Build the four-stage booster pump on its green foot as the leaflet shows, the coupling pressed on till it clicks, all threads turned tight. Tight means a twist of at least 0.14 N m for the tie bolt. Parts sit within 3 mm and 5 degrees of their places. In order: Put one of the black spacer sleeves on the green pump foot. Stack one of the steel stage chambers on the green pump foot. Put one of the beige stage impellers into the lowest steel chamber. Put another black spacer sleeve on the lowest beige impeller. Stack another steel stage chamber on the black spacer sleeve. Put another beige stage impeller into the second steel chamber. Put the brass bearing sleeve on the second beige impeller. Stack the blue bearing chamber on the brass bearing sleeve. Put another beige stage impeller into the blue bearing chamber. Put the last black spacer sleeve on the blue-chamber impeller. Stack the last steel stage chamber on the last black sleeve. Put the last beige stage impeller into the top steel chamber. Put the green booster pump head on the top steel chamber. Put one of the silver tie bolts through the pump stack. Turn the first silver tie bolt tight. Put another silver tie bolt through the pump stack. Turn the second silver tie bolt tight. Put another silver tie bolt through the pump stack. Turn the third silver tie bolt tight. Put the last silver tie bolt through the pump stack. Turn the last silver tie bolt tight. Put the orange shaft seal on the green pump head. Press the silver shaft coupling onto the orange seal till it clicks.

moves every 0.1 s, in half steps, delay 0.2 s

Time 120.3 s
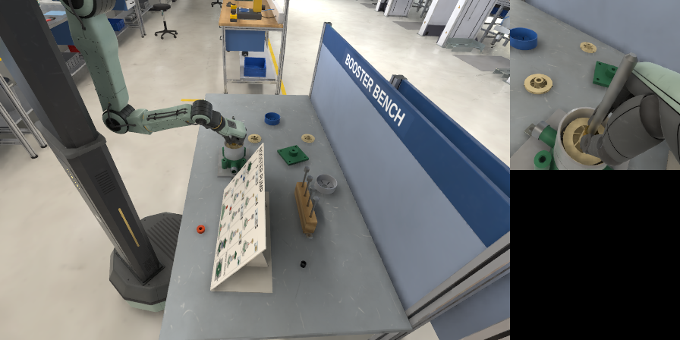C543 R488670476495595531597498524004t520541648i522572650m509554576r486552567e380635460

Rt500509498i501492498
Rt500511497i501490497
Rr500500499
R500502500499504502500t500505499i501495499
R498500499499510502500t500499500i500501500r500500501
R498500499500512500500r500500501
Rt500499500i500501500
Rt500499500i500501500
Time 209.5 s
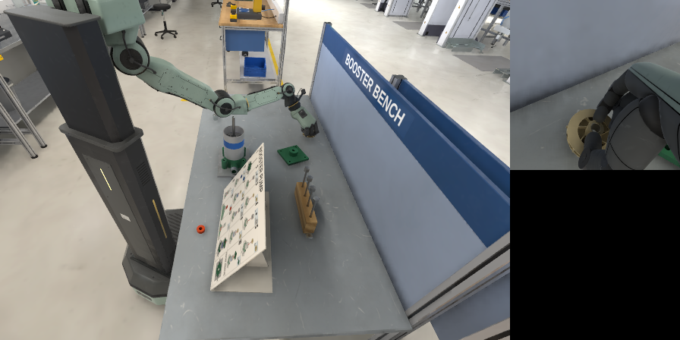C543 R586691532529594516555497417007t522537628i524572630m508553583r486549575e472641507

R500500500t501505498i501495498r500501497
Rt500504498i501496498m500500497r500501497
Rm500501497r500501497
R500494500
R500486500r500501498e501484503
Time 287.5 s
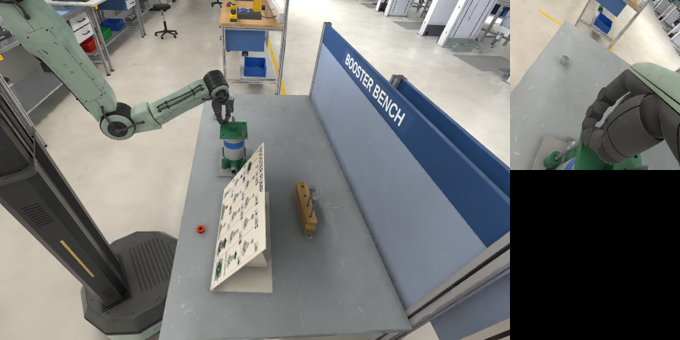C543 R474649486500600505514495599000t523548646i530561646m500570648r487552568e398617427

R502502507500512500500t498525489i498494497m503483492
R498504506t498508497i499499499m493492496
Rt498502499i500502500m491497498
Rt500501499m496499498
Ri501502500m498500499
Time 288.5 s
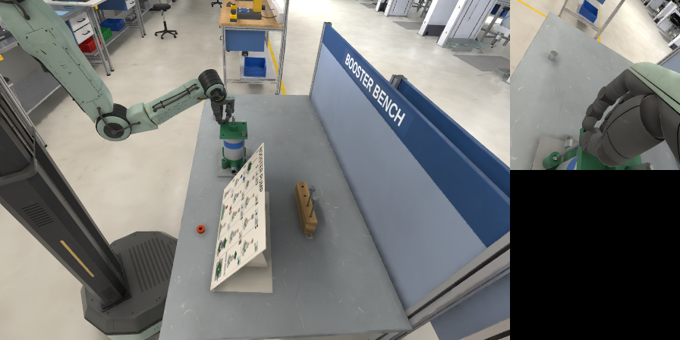C543 R474649487501600505524495597009t523542647i530565647m500575649r487552569e394618426

Rt499497501i499504501m504501500r500499506
Rt499499501m503499500r500500504
Rm502498500
hold
hold
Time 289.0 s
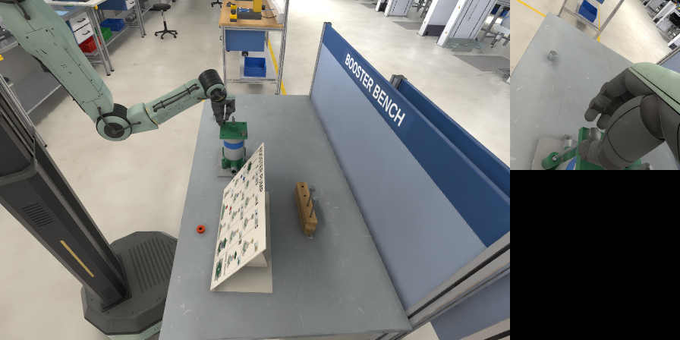C543 R475649487501600505524495597027t520533648i530579650m507580650r487549579e394618426

R501500498500472500500t500498500i500502500m500502500
R501498496500442500500t500497500
R503498497502432501500
R503498497501432503500t500501500i500499500m500499500
R503498497499432502500t500504499i500500501m500499500
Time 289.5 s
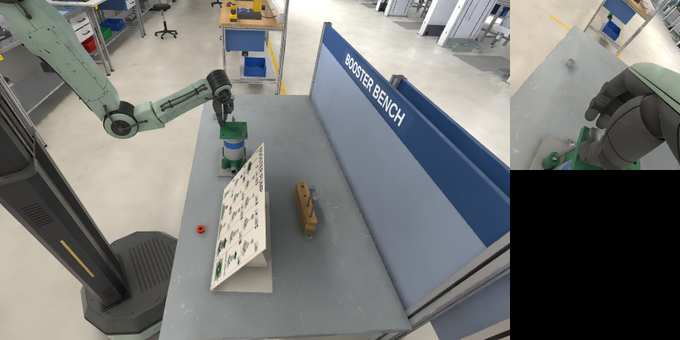C543 R475649487500600505497495600030t519531649i530581650m508581650r487549579e400616427

R501498496500436500500t501512497i500496499m500495498r500500498
R501500498500454500500t502525493i499489497m500489496r500500496
R500504500499474502500t500498501i500499500m500500501r500500501
Rt499491502i500499501m500500502
R497502501500498500500i501501502m500504502
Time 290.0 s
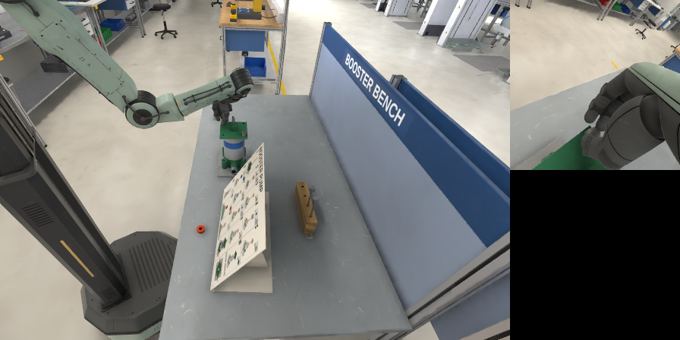C543 R475649486497600505446495584013t520542646i530574648m508574647r487549577e417609433

Ri500497501
R500502500i500496500
Ri500494500m500501500
Ri500494500
Ri500495500
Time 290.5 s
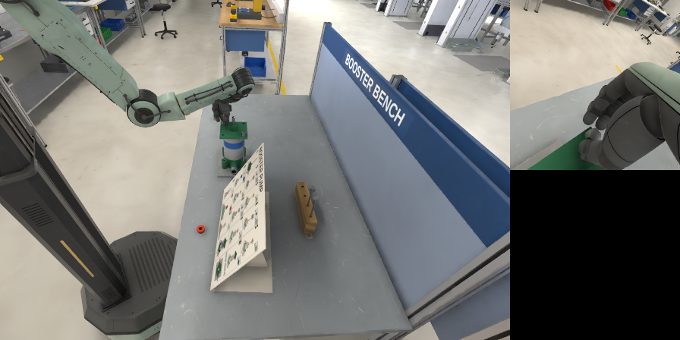C543 R475649486497600505444495583023t519534648i530573650m508578650r487549580e418608434

Ri500494500
Ri500494500
Rt501507499i499496498m500496499r500500499
Rt502524493i497489495m499487496r500500497
Rt505540484i496482491m499480492r500500496
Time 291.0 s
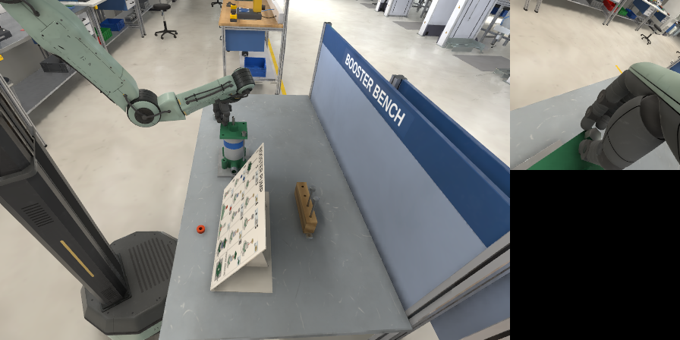C543 R475649486497600505444495583018t519534648i531564651m508579650r487549580e418608434

Rt505538482i496480490m499482491
R501498503500506500500t505537482i497486493m499481491r500500497
R498500506500534500500t504536483i496487494r500500497
R497500508501562498500i498486494m499479491r500500497
R501500509501562498500t508537482i499486493m500478490r500501497
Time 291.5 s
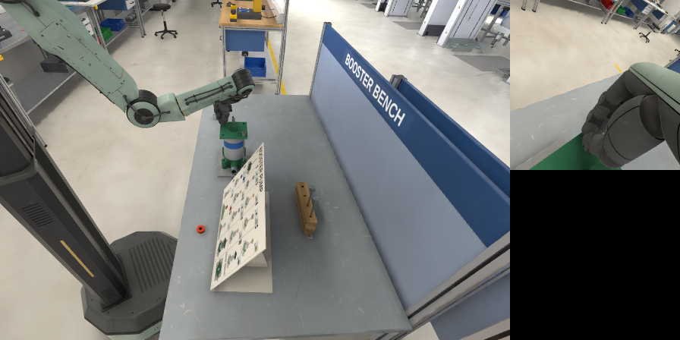C543 R475649485496600504448495585001t518544646i526555646m507574648r487549575e418609433

R502500507500548500500t508539481i496486493m500477489r500501497
R502500507500540500500m500476489r500501497
R502500507500540500500t508540481r500501497
R500500506501540498500t508542480i496487493m494475488r500501497
R498502506501536498500t509542480m492474488
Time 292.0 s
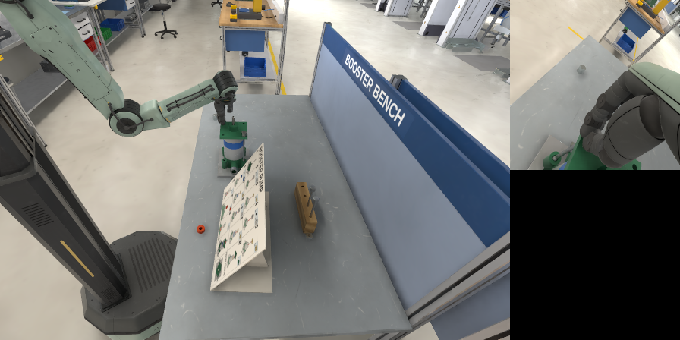C543 R475649486499600505493495600001t518542647i529551646m514574649r487550570e405615428

R500502506501530498500
R504500506500524500500t512542480i496487494m498473487r500501499
R503500505500516500500t512543479m492473486
R503502505500512500500t509533487i497491495m493477489
Rt504512496i499499499m500492497r500499500
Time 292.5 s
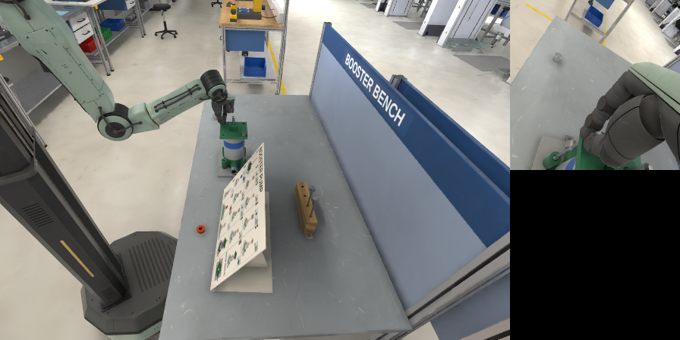C543 R474649487501600505520495598001t516542647i528549646m512574650r487551567e396618426

Rt501500500i500502500m502500500
Ri500502500m502501500
Rt502500500i500502500m502501500
Ri500503500m502501499
Rt502499499i501505501m502503499
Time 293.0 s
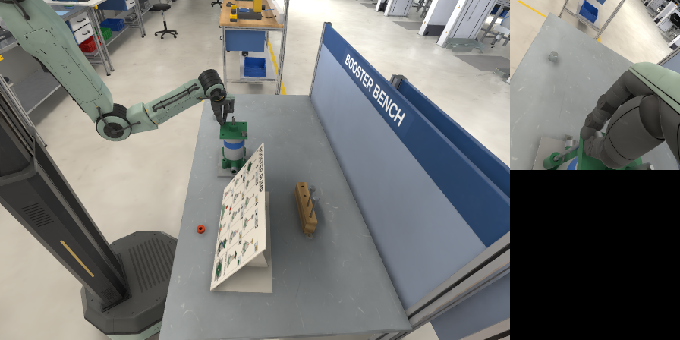C543 R474649487501600505523495597005t514539648i527549645m513576651r487551567e394618426

Rt503495499i502516503m499506499r500499504
Rt504493501i504529505m497507500r500499506
Rt503495501i503531505m497503500r500500508
Rt502499501i503535506m496500500r500499507
R503502503i501515502m497497500r500499506
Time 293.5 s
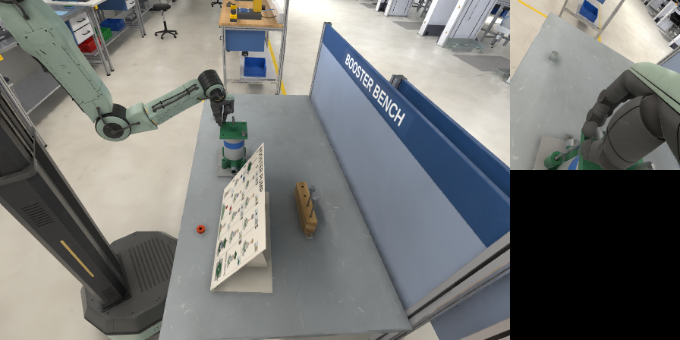C543 R474649487501600505524495597019t518533648i529561645m513582650r487550572e394618426

Ri500500501m497497500
Ri500493501
Rr500500501
hold
Rt501501501
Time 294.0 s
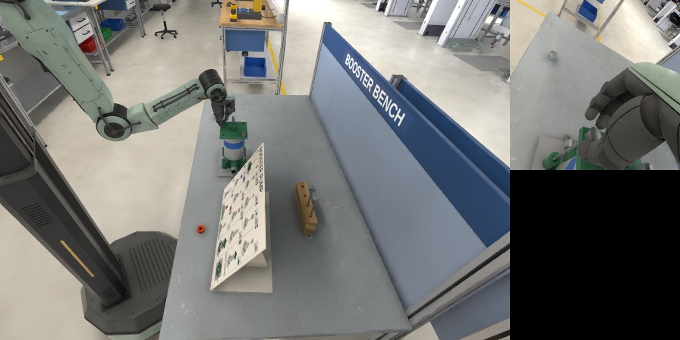C543 R475649487501600505524495597028t519533648i531582650m508579650r487549579e394618426

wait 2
R500490500
R502472501m500499500
R509444499t500498500i500501500m500501500
R519416494500502500500m500501500
R534414475500510500500
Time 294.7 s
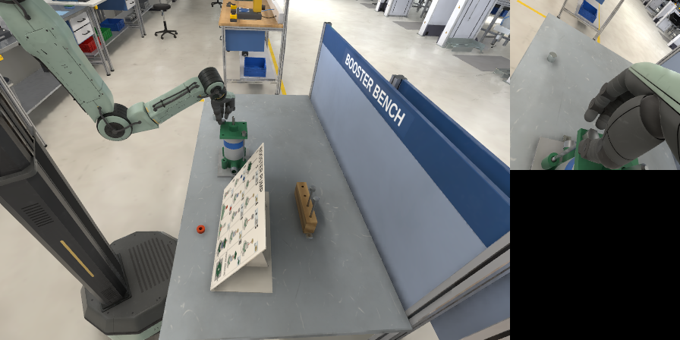C543 R475646487501600505524495597025t520535649i531579650m508579650r487549579e395618426

R550430451500520500500
R562452434500528500500
R567468426500532500500
R567478421499536502500
R567480419500536500500
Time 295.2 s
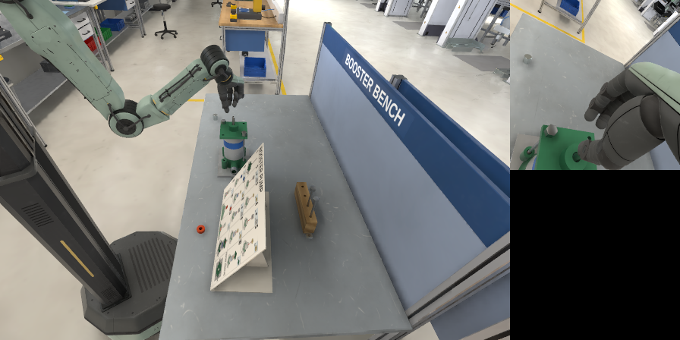C543 R484628480502600505534494594028t520533649i531580650m508580650r487549579e406615427

R569482420498536499500
R569484420498536499500
R569488420498538499500
R569494420498538499500
R569500420498536499500
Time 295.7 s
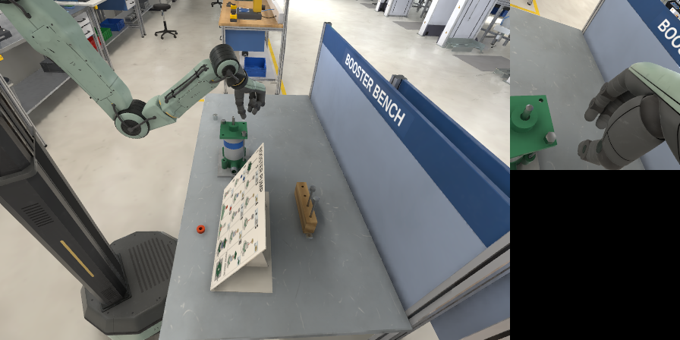C543 R505621456503600505566495575028t520533649i531580650m508580650r487549579e415611422

R569506420499536497500
R569514420499538497500
R567520421498538499500
R566524423499536497500
R566532423499536497500
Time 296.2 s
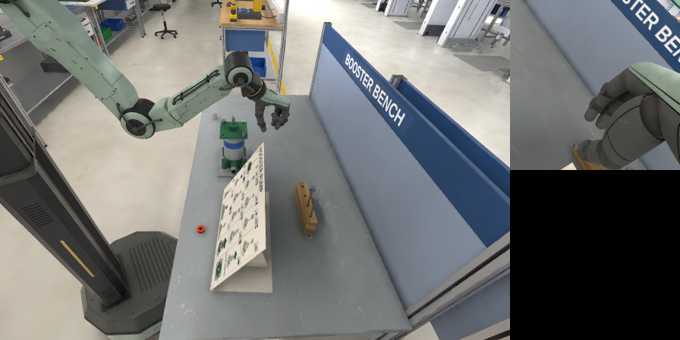C543 R525622434504600503588495548028t520533649i531580650m508580650r487549579e423607416

R566536423499536497500
R565538425496534499500
R565538425496534499500
R567540427499534497500
R563546433499534497500
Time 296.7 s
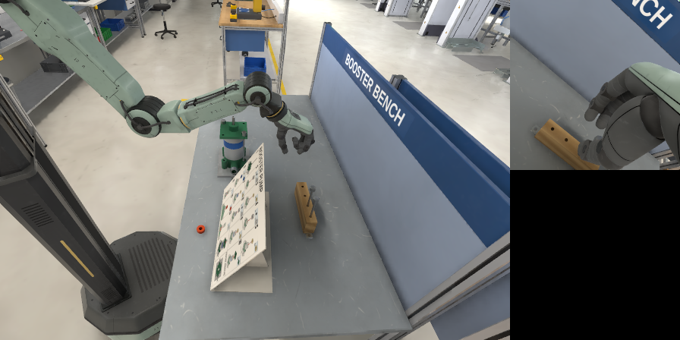C543 R543630413504600501599496516028t520532649i531580650m508580650r487549579e431602412

R556554441499530497500
R539558465497520497500
R520556490497510497500
R506540506
R499518508
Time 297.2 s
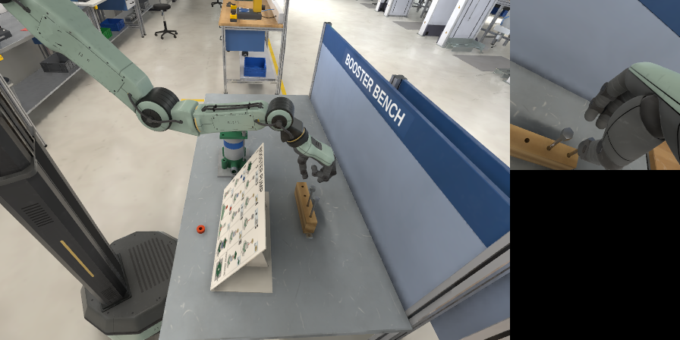C543 R559643396504600500599496488028t520532649i531580650m508580650r487549579e441593408

hold
hold
R501506503
R510524514
R517540525
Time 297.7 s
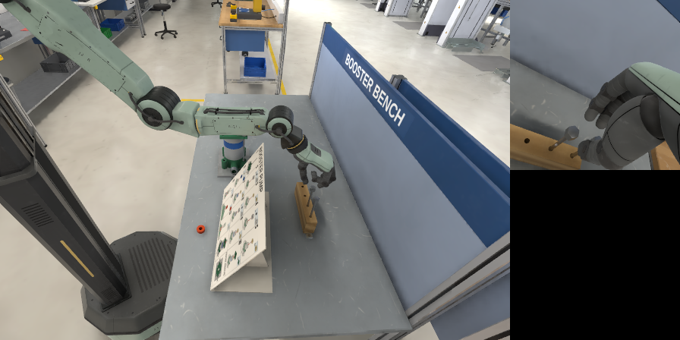C543 R560648397505600499599495487028t520532649i531580650m508580650r487549579e441593408

R512544521
R507536511t500504499i500498500m500498500
R501524504t500507499i500495500m500495500
R500510500
R498504499i500495500m500495500
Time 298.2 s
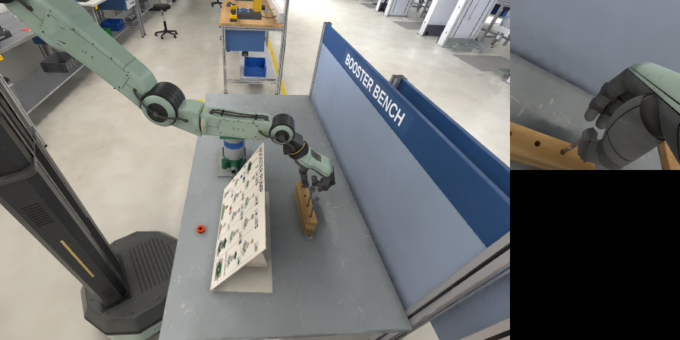C543 R563658401505600499599495487027t520533649i531579650m508580650r487549579e444590410

Rt500499500i500499500m500499500
Rt500503499i500498499m500498499r500500499
Rt501510497i499495498m500495498r500500496
Rt501516496i499492498m499492497
Rr500500496
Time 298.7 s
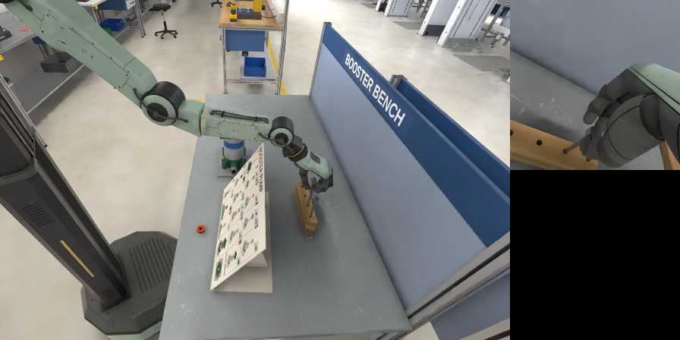C543 R563659401505600499599495487016t520539648i531574650m508574650r487549579e444590410

Rt500511497m499492497r500500497
Rt500511496m500490496r500500497
Rt499506498i500498499m500492497r500501497
Rr500501497
R500494500t499507498m500493498r500501497
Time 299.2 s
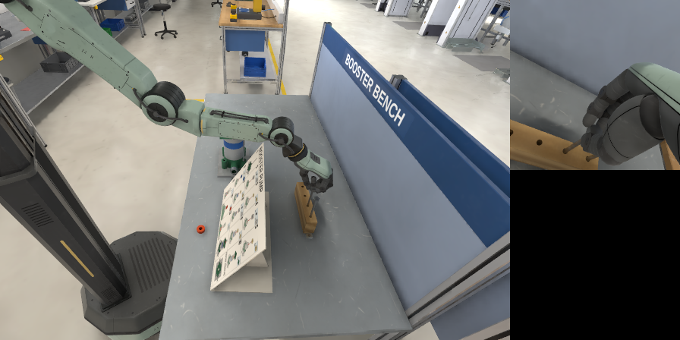C543 R563659401505600499599495487009t521543648i530569649m507574650r487549574e444590410

R500474500r500501497
R500450500
R500428500i499499500r500501498
R497416501t499510497m500493497r500501498
R494410506500496500500t500511496i499498499m500492496
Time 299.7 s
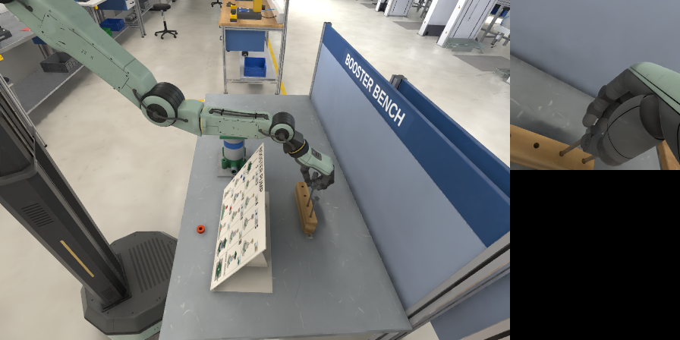C543 R563654401506600499599494487010t520542648i531568648m508573650r487551569e444591410

R488412517501492503500t500513496i500496499m500491496
R470432540501480503500
R451454564500468500500m499491496
R441468575500464500500i499497499
R440468577501462503500
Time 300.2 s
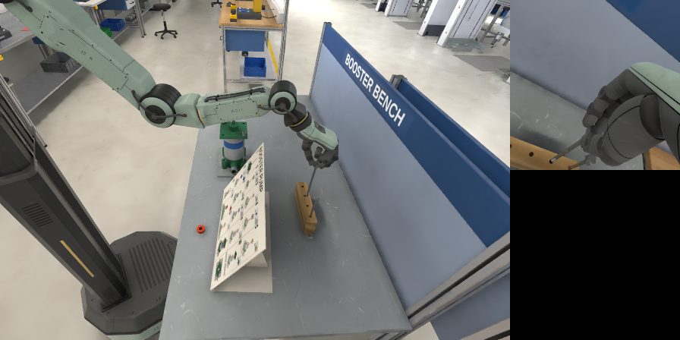C543 R559631405506600500600494494009t520542648i530568649m509573650r487552567e442593411

R441470575501462503500
R442472573501464503500
R442472573501462503500
R443470576501462503500
R441470575501462503500
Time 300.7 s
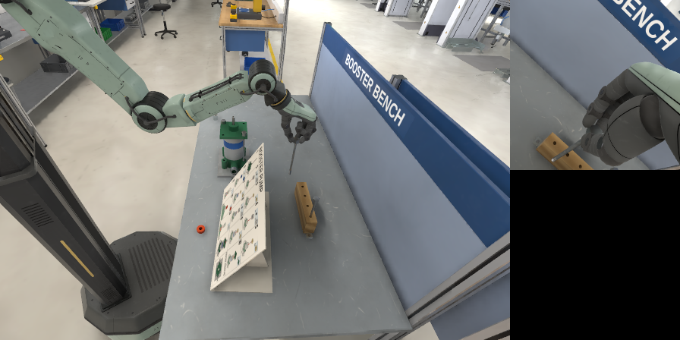C543 R543623425506600501596494528009t520543648i530568649m508573650r487552567e433601415

R440468577502462501500
R441468575502464501500
R443470576501464503500
R443470576501462503500
R443470576501462503500
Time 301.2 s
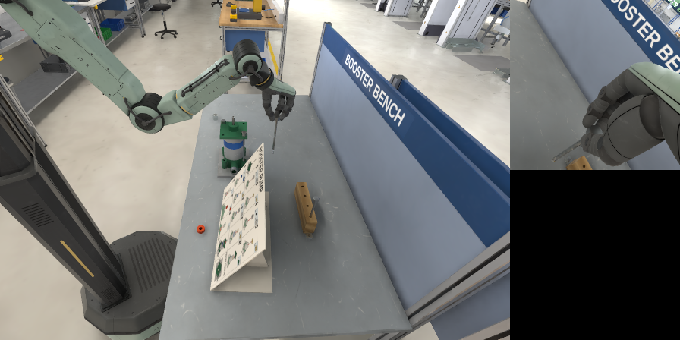C543 R526614445505600503580494559009t520543648i530568649m508573650r487552567e428604419

R441472575501462503500
R443476576501462503500
R443484576500462500500
R443492576500464500500t499512496
R440500577501464503500
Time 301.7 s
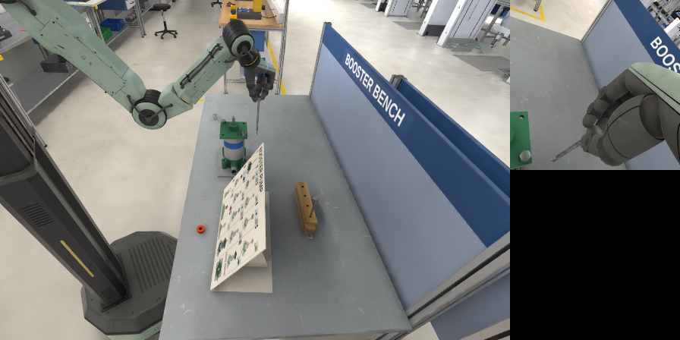C543 R510607465503600504555495583009t520543648i530568649m508573650r487552567e428604426

R444506572501466503500
R459512554501478503500
R475516532
R489512513502498501500
hold
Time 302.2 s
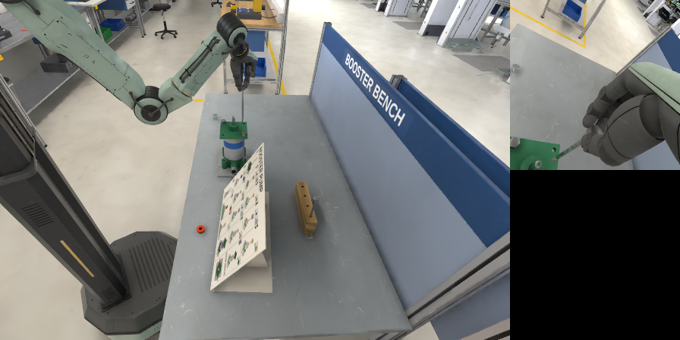C543 R495607483502600504528495596009t520543648i530568649m508573650r487552567e425605432

hold
hold
hold
R508500509
R514502515
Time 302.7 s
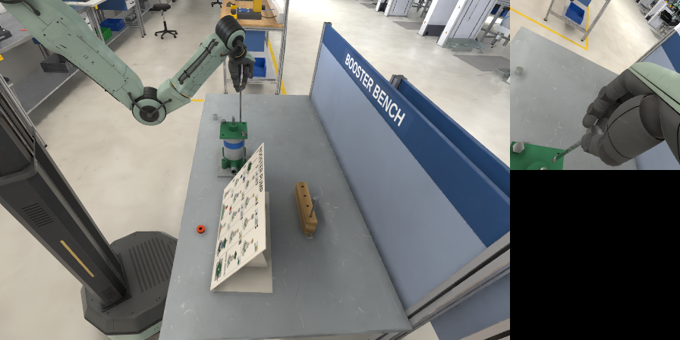C543 R493609485501600505528495596009t520543648i530568649m508573650r487552567e424606433

R516504516
R514506515
R508506509
R501506503
R498506499
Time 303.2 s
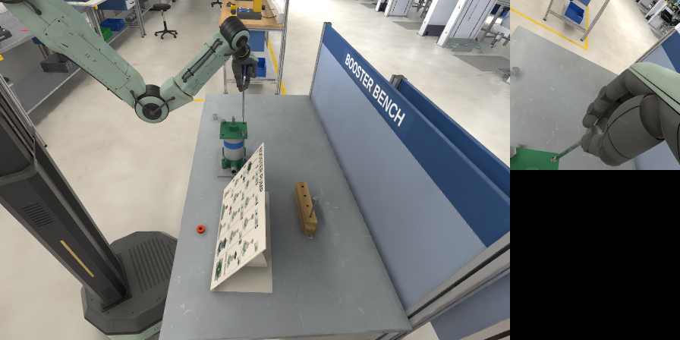C543 R496610488501600505528495596009t520543648i530568649m508573650r487552567e425604434

R498508499
R500510500
R500508500
R500504500
hold
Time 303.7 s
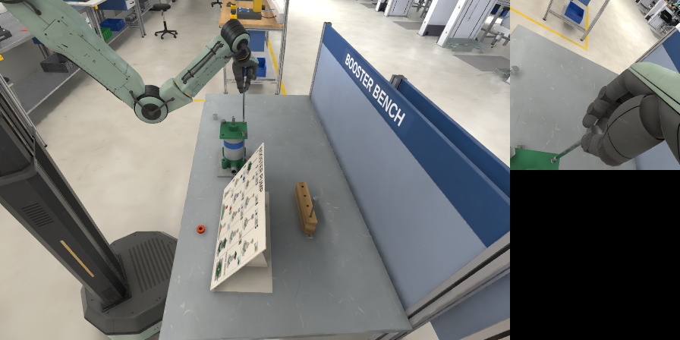C543 R497612489501600505528495596009t520543648i530568649m508573650r487552567e424605434

hold
hold
R501512498500496500500t498512496
R499526496502492501500
R499538496502490501500
R499546496503490499500
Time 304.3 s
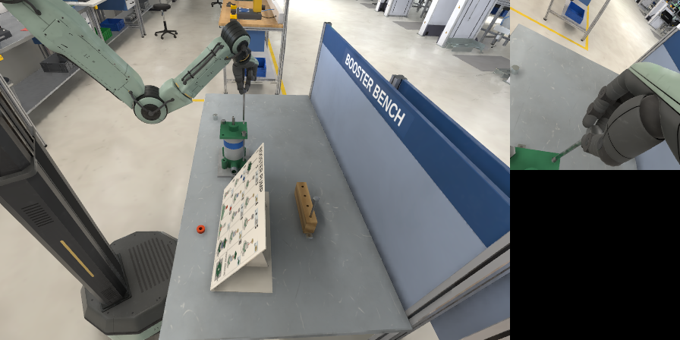C543 R497614489501600505526495596009t520543648i530568649m508573650r487552567e424605434

R499554496503492499500
R499560496502492501500
R499562496502492501500
R501560498503492499500
R501556498503490499500
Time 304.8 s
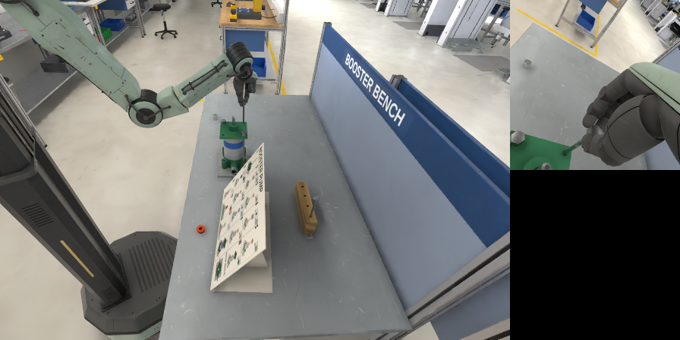C543 R497628488500600507518493598009t519543648i530568649m508573650r487552567e420608432

R498550499500490500500
R500540500
R500530500
R500522500
R498516499
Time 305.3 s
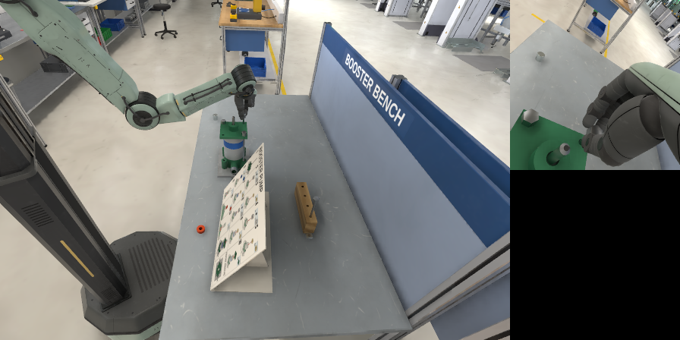C543 R497642487500600508510492599009t519543648i530568649m508574650r487552567e418609430

R498512499
R500512500
R500510500
R500508500
Rt500511497m500490496
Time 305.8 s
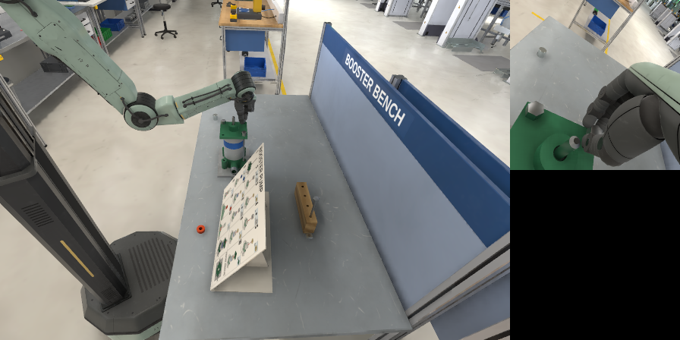C543 R497647487500600508510492599009t519543648i530568649m508574650r487552567e417609430

Rt502512496m500491496
hold
hold
R500500500498500499500t501506498i500499499m500495498
R499500502496500501500t500499500i500499500m500499500
R499500504494500500500i500501500m500501500
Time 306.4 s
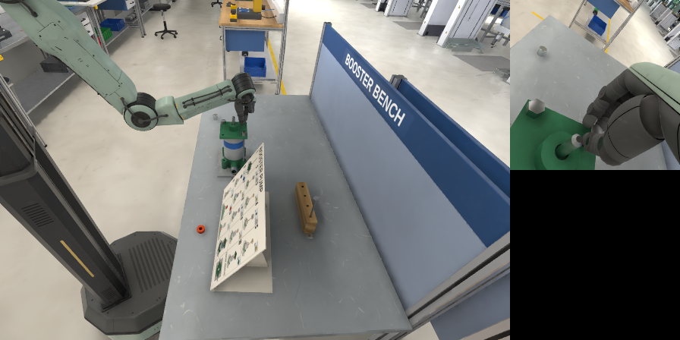C543 R497648487500600508510492599008t519544647i530568649m508575650r487552567e417610430

R500500506494500500500t500499500
R500500506492500499500t500499500i500502500m500501500
R500498506491500501500m500501500
Rt500496500i500505500m500504500r500500501
Rt500494500i500507501m500503500r500498506
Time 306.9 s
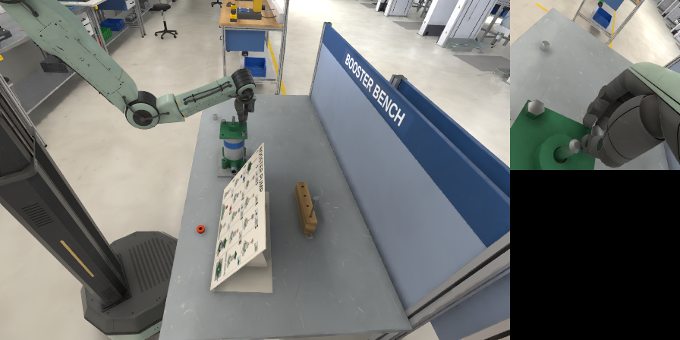C543 R497648488500600501510499599013t519541648i530569649m508576650r487552567e418609432

Rt500493500i500507501r500497508
R500500500t500496501r500497508
R499500502i500503501m500499500r500499506
R494498517r500500505
R491496533
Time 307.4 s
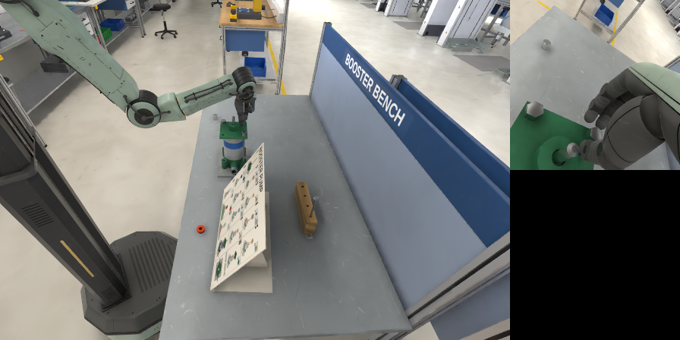C543 R497648489500600500510500599026t519533648i530577649m508579650r487548576e419608433

R495496539
R502498537
R518500529t499507499
R532500519t497508499
R538500500t495506499
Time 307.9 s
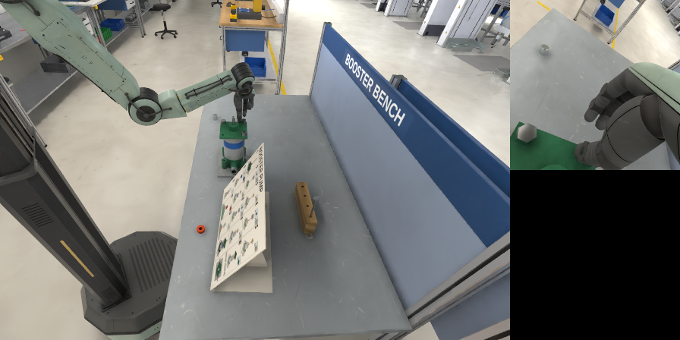C543 R495648496499600500511500599030t522529650i530579650m508579650r487548579e419608436

R534500482t493501499
R519500468
R499502464t496495501
R482502471t499494501
R470500483t501494501
